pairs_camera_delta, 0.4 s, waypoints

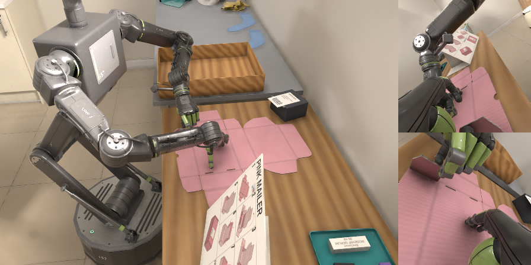R 54 83 1246, 6 76 65, 19 -64 74, 96, tips 13 -13 123, 21 106 124, 4 108 125, -13 107 122, -28 104 102. L -50 -5 1281, 12 94 33, -26 -29 92, 27, tips 16 -19 106, 16 -77 108, 6 -44 74, -10 -40 66, -21 -39 60. Base. Camera 1639, -3 -78 -62

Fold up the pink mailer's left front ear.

R: position x=-4 y=+13 z=+9 rotation rx=-1.6 ry=-0.8 rz=+1.4 grip=-6 thumb thumb_x=+9 thumb_y=+5 thumb_z=+2 middle middle_x=-1 middle_y=-1 middle_z=+1 ring ring_x=+0 ring_y=+0 ring_z=+0 | L: position x=+6 y=+58 z=+5 rotation rx=+11.2 ry=-1.9 rz=+2.7 grip=+3 thumb thumb_x=-1 thumb_y=+3 thumb_z=+1 index index_x=+0 index_y=+0 index_z=-1 middle middle_x=+0 middle_y=+0 middle_z=-1 ring ring_x=+0 ring_y=+0 ring_z=+0 little little_x=+0 little_y=+1 little_z=-1 | base forward=+0 left=+0 turn_left=+0.0
